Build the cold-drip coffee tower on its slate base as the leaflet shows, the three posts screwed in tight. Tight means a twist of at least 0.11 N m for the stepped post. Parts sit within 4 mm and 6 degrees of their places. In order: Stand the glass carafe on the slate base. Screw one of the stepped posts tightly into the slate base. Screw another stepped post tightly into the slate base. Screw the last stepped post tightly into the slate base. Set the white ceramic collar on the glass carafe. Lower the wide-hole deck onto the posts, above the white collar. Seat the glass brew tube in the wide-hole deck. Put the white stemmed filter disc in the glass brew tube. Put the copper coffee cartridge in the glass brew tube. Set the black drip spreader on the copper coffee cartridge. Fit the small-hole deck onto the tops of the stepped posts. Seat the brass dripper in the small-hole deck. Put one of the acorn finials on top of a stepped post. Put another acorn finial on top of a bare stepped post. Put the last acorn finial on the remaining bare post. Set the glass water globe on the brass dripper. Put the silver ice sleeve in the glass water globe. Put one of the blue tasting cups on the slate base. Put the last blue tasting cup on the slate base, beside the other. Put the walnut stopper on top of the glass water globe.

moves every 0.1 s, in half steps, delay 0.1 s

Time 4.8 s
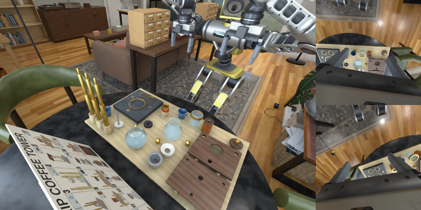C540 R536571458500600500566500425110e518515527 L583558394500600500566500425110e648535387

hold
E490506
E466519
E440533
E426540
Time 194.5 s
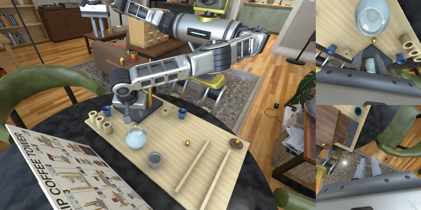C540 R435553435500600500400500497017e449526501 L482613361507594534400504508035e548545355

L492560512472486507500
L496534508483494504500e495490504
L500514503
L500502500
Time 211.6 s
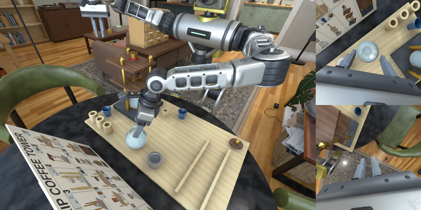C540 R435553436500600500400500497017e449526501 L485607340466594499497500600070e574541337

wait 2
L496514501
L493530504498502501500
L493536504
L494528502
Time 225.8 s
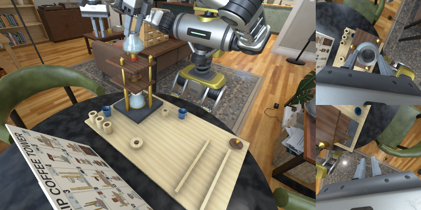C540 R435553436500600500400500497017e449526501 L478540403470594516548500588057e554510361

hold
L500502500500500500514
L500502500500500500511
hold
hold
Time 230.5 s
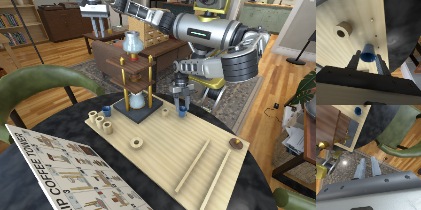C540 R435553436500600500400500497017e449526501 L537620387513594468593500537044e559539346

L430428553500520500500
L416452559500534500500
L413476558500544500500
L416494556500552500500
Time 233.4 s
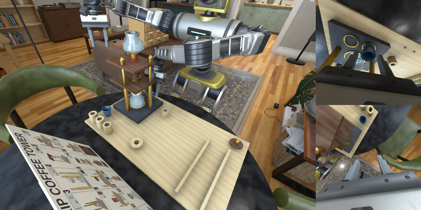C540 R435568426505598481403500478059e448532505 L497618415484594469588500453055e537544371

R501618429449460495500 L520466499506476501500
R506618428450466492500 L540468488511452501500
R507616427450472489500 L557466479517430502500
R512612423450486487500 L570466468518418503500
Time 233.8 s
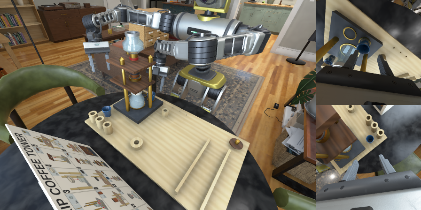C540 R436593411519585450411493454061e448541506 L505611413492596473599504484055e541542365

R515608420453502484500 L576468461517418502500
R519596422459522479500 L579470451514426501500
R520580427467538475500e489542462 L579472442513434500500
R515560443478538479500 L584472429510444500500
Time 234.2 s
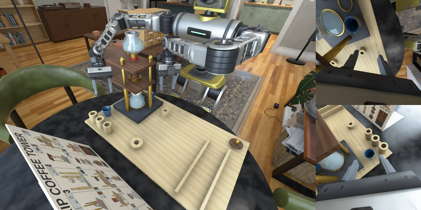C540 R440614395522563426406495468061e446550499 L522604403502599483592504539055e554542349

R509540464487528485500 L586470416510452500500
R506520482495514491500 L585468404510458500500
L578466394507458499500
L567462386507452502500
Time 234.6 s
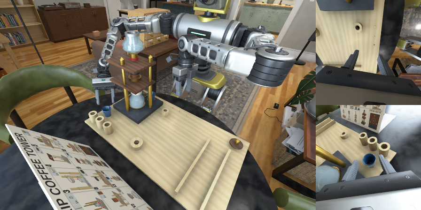C540 R441619390517558420402500480061e445553496 L539597383506599492574501567055e584540334

L551458380507442505500
L533450377505428506500e631482498
L519444378504416507500e600480508
L512444386502422509500e574484511
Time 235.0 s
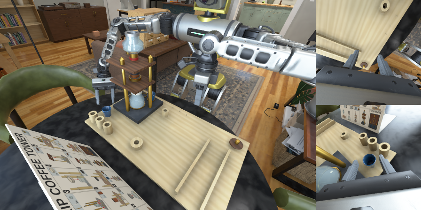C540 R441619390517558420402500480061e445553496 L547587358503600499531500595055e613537333

L515450399501436507500e554484512
L516462425498460504500e536488509
L516476450498480501500
L509488477
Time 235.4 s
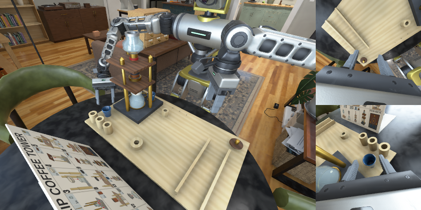C540 R441619390517558420402500480061e445553496 L551578341500600500498500600055e622535335

hold
L500500500
hold
R500502497
R501514492498500501500
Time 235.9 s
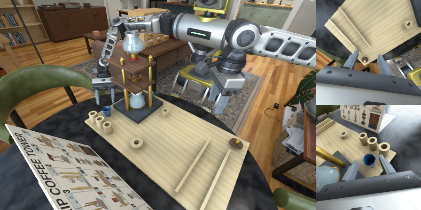C540 R441619390517558420402500480061e445553496 L551578340500600500497500600055e622535335

R503528485
R504532483
R503528485
R501516492
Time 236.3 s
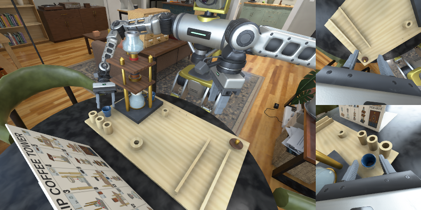C540 R442625386516557420402500480061e445558492 L551578340500600500498500600055e622535335

hold
hold
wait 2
R500500500499502498478
hold
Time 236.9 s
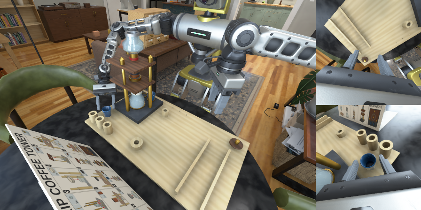C540 R442626386516557419402500480045e445558491 L551578340500600500498500600055e622535335

R500500500500500500500
hold
R501492502500500500492
R500474503500500500500
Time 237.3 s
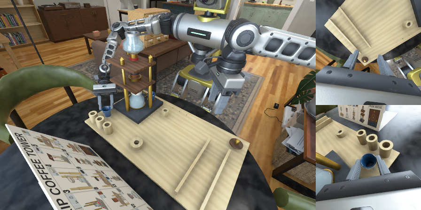C540 R442626386516557419402500481044e445558492 L551578340500600500498500600055e622535335

R496456514500494500500
R495446535500484500500
R498446561500472500500
R503452586500460500500
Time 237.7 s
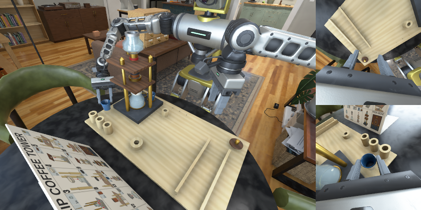C540 R441615393524557422405500470044e446553499 L551578340500600500498500600055e622535335

R518464604500452500500
R537476617500444500500
R555490620500442497500
R570498616500444497500
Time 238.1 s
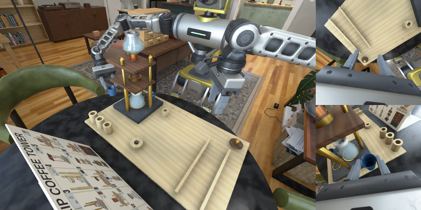C540 R448610417552557436422500437044e451550511 L551578340500600500498500600055e622535335

R582508603500452500500
R590512587500462500500
R592514559502478499500
R593514527502498499500
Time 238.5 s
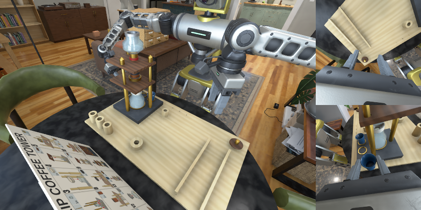C540 R466612435567557452442500419044e456547520 L551578340500600500498500600055e622535335

R584514495500518500500
R571514470500534500500
R554512456499542498500
R539512450499544498500
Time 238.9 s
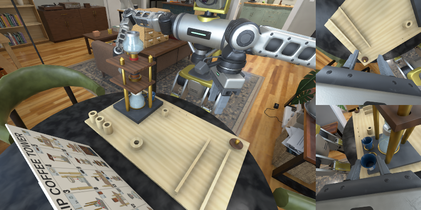C540 R482614430555557440426500432044e459544524 L551578340500600500498500600055e622535335

R525512458500536500500
R516514472500524500500
R506510485500512500500
hold
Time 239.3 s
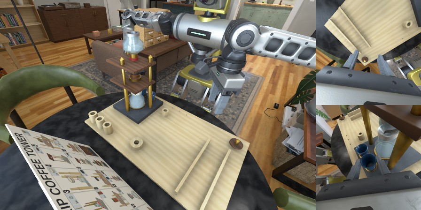C540 R485617424543557430415500448044e458546523 L551578340500600500498500600055e622535335

hold
hold
R500504500
R500508500
R502510499
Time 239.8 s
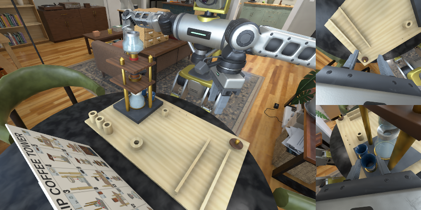C540 R485618424543557430415500448044e458546522 L551578340500600500498500600055e622535335

R500512500
R500514500
R500512500499502498500
R500508500
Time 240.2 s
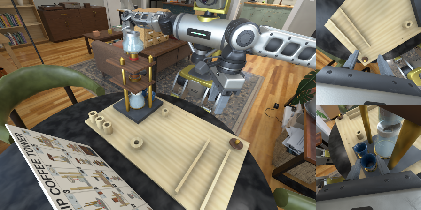C540 R485620424543557430415500448044e457548521 L551578340500600500498500600055e622535335

R498504501500500500500
hold
hold
R500504500501500502514 L514516501
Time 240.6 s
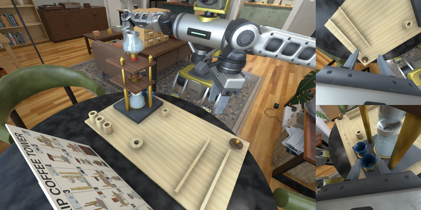C540 R485620424543556429415500448044e457548521 L551578340500600500498500600055e622535335

R498502501501500502508 L531536503500498497500
R496484508 L556558505500490490500
R491468515 L574574509502484483476
R490470516499498498500 L587584511502476477500
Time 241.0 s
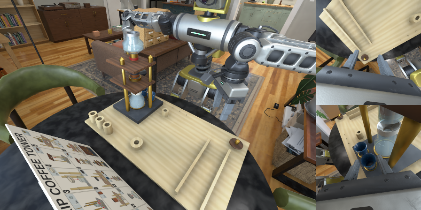C540 R485618425543557430415500448052e459545523 L562589342507600500491500600034e630540337

R488480517499492498500 L590588509504472476500
R480490527496478495500 L589592504504470476500
R472496536494464492500 L587592501505472478500
R459496539492456494500 L577586502506478479500
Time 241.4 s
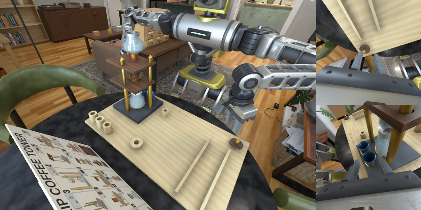C540 R480615431555553436423501436052e460544525 L581609343523597507471500596031e640546342

R448492535495454497500 L564576502506484482500
R434476521504462505500 L541560503505492488500
R423460501513472515500 L521542501502496493500
R414440477520492528500 L508522501
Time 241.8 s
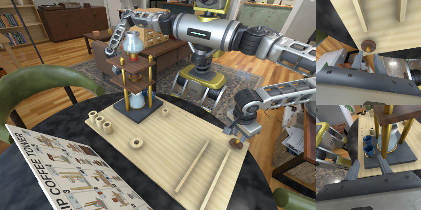C540 R467610436568557454444500417052e456546520 L591622343532594512463500593031e642549343

R412426459526512538500
R415412451534528545500
R421402454538540544500
R428394469543552543500
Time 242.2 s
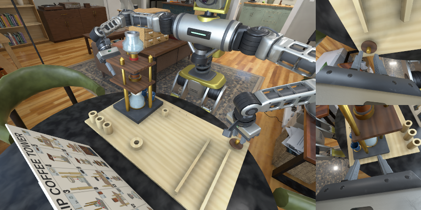C540 R449591426540583462431500428052e453545515 L591623343532594512463501593031e642549343

R439388488546560537500e471476446 Le499500498
R452386511550568529500
R464388532549570522500
R476402543540564514500
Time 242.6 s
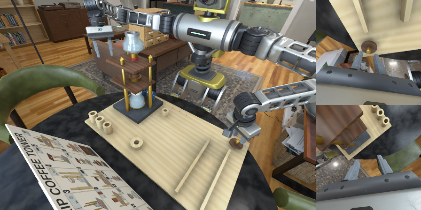C540 R438567428506599484405500468052e447539503 L591623343532594512463501593031e642549343

R486420543531552506500e493462469
R492444535523534502500e500458484
R493462524514520501500e506456498
R496482511507510499500e507470505
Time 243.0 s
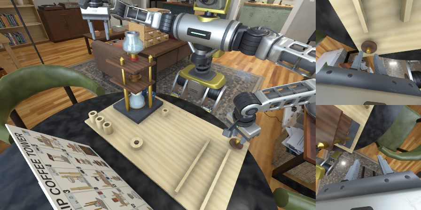C540 R435554435500600500400500496052e447531499 L591623343532594512463501593031e642549343

Re503486500
R500502500
hold
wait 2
L501516502
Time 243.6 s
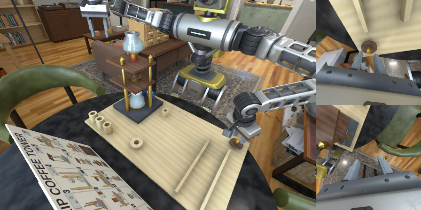C540 R435553436500600501400500497052e447529499 L591623343532594512463501593031e642549343

L504532502
L505536503503500500500
L505530503
L503518500
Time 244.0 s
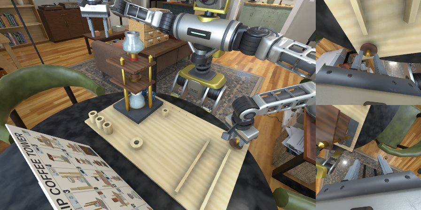C540 R435553436500600501400500497052e447529499 L592629344532594513463499593031e641551343

hold
hold
hold
L500500500498500501478
